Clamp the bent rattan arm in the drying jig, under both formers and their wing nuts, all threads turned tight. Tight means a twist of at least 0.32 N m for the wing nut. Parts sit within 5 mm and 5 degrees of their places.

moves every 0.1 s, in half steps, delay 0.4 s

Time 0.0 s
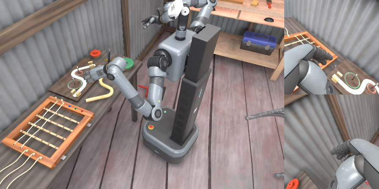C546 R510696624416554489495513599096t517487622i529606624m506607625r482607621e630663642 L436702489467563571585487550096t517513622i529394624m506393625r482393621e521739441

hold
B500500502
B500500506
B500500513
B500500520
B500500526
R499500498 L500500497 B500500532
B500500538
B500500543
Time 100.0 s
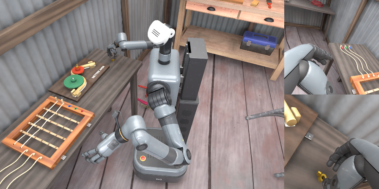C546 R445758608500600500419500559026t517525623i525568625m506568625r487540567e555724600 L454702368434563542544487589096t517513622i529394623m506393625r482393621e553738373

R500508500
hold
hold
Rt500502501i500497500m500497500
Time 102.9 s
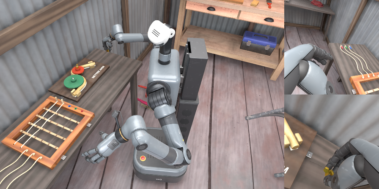C546 R437737598500600500419500559010t516532624i525558625m506559625r487542558e544715606 L454702368434563542544487589096t517513622i529394623m506393625r482393621e553738373

R434502412
R434500412
R435500413m500494497
R435500413
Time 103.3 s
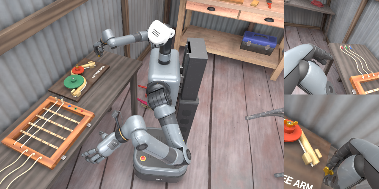C546 R423737580501600500419500558010t517532624i525558625m506559625r486543557e525710607 L454702368434563542544487589096t517513622i529394623m506393625r482393621e553738373

R435500413
R434500415501498502500
R435500413
R437500415
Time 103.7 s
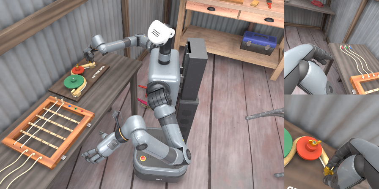C546 R408737562501600500419501558009t517532624i525558624m506559625r486543557e503716599 L454702368434563542544487589096t517513622i529394623m506393625r482393621e553738373

R441500421
R449500431498498501500
R463500450
R476500471
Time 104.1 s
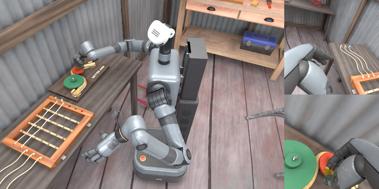C546 R395737545501600501418500558009t517532624i525558624m506559625r486543557e484717585 L454702368434563542544487589096t517513622i529394623m506393625r482393621e553738373

R489498488t500509497i500496499m500495498
R498498497t500507498i500497499m500496498
hold
hold
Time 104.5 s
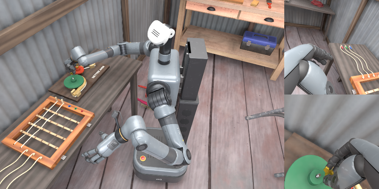C546 R383737530501600501418500557009t517532624i525558624m506559625r486543557e472716572 L454702368434563542544487589096t517513622i529394623m506393625r482393621e553738373

R498510501
R498520501
R498528501e505506504
R498530501e505506504
